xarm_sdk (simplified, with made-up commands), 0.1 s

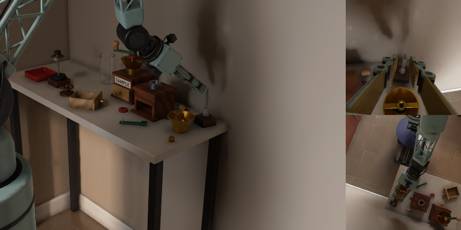R 900 102 160, 75 -19 -63, -24 -97 -1, 30. Camera -375 -959 778, 67 62 -41, 69 -72 5
arm.set_servo_cartesian([899.8, 102.5, 160.3, -179.5, -51.0, -14.6])
arm.set_gripper_position(145)

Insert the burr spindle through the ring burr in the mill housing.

arm.set_servo_cartesian([912.3, 94.1, 150.3, -179.8, -51.1, -15.0])
